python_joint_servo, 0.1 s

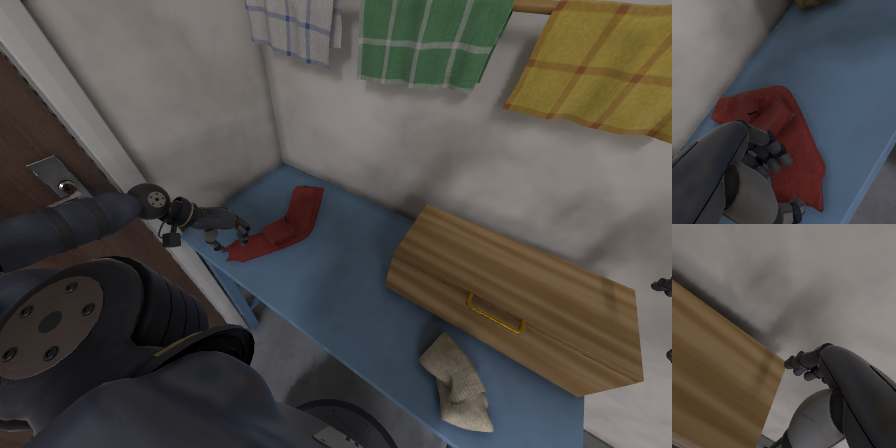R joints 69 64 -54 125 -119 87 -126, 499 -259 233, 0 0 -100, 100 0 0, 96, tips 15 -12 123, 21 106 124, 4 106 125, -13 107 122, -28 104 102. L joints 98 121 -120 112 105 -41 -47, 295 510 43, 0 1 -100, -91 42 0, 36, tips 15 -21 124, 21 -72 125, 4 -73 125, -13 -73 121, -28 -75 109. Torso joints 635. Base. Head 35 48. Camera 115 45 585, 55 38 -74, 57 -82 0
right.servo_j([1.196, 1.112, -0.946, 2.177, -2.082, 1.527, -2.204])
right.gripper.move(0.096)
right.move_thumb(0.015, -0.012, 0.123)
right.move_index(0.021, 0.106, 0.124)
right.move_middle(0.004, 0.106, 0.125)
right.move_ring(-0.013, 0.107, 0.122)
right.move_little(-0.028, 0.104, 0.102)
left.servo_j([1.716, 2.112, -2.089, 1.950, 1.826, -0.720, -0.826])
left.gripper.move(0.036)
left.move_thumb(0.015, -0.021, 0.124)
left.move_index(0.021, -0.072, 0.125)
left.move_middle(0.004, -0.073, 0.125)
left.move_ring(-0.013, -0.073, 0.121)
left.move_little(-0.028, -0.075, 0.109)
torso.move(0.635)
base.move(0.000, 0.000, 0.000)
head.move(0.611, 0.837)

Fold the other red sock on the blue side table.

left.servo_j([1.721, 2.093, -2.112, 1.934, 1.829, -0.702, -0.829])
